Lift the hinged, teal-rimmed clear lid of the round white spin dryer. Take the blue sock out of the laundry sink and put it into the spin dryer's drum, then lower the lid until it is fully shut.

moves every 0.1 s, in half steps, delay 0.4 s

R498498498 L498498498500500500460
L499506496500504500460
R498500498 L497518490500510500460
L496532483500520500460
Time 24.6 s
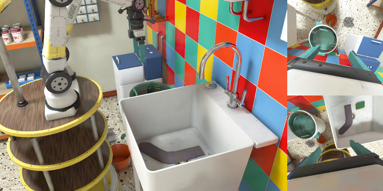C532 R486640561500600500528500404110e414546517 L474655689500600500472500596110e405562639

L495546477500528500470
L496556473500532500500
L496558473500534498500
L496560471500534498500
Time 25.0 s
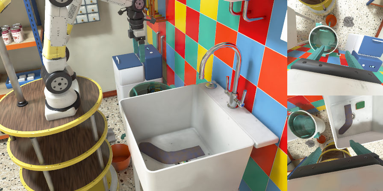C532 R486640561500600500528500404110e414546517 L474659688500600500478500597071e406562639

L496560471500534500500
L496560471500534500500
L496560471500534500500
L494560473502534500500
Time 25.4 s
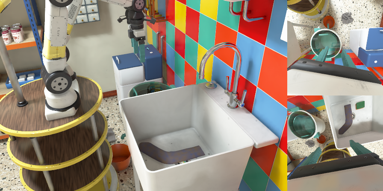C532 R486640561500600500528500404110e414546517 L473671683500600500503500600050e406563640

L494562473500534498500
L496560471500536498500
L496560471500536500500
L498560471500534500500
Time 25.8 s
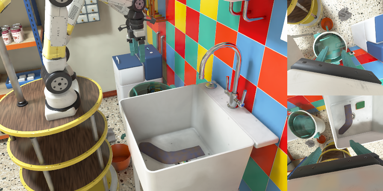C532 R486640561500600500528500404110e414546517 L472686676499600500529500596050e409565642

L496560473500534500500
L496560473500534500500
L496560471500534498500
L496560471500534498500
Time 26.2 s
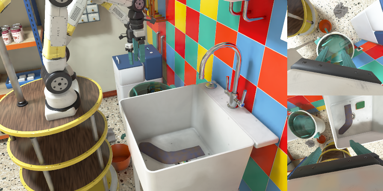C532 R486640561500600500528500404110e414546517 L472700670500600500554500584050e412570645

L496560471500534500500
L496560471502536500500
L494560471502536500500
L496556475500532500500
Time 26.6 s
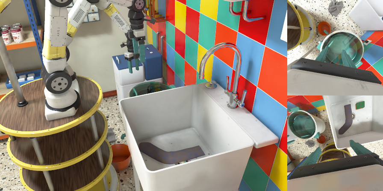C532 R486640561500600500528500404110e414546517 L471714664500600500575500566050e417576648

L495552477500530498500
L497542479500524498500
L498528486500516500500
L499514494500508500500
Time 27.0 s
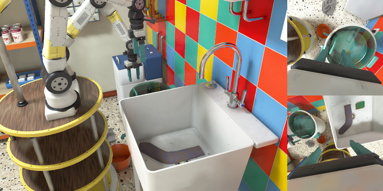C532 R486640560500600500528500404110e414546517 L470728658499600500590501543050e424583650

hold
hold
L498498498
hold
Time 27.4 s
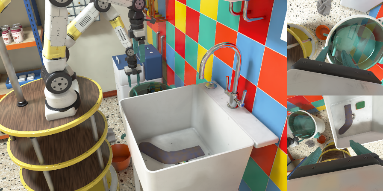C532 R486640561500600500528500404110e414546517 L470736655500600500596500528050e429589651

hold
L496498497
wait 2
L500500498
L500518498
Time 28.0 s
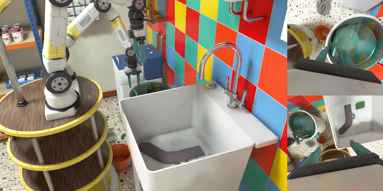C532 R486640560500600500528500404110e414546517 L470737655500600500596500528050e430590651

L500538498
L500552498
L500558500
L502550500
L500536500
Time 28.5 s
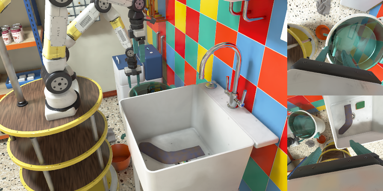C532 R486640560500600500528500404110e414546517 L470738654500600500596500528050e431591651

L500516498
hold
L498498498
L498500500500502500496
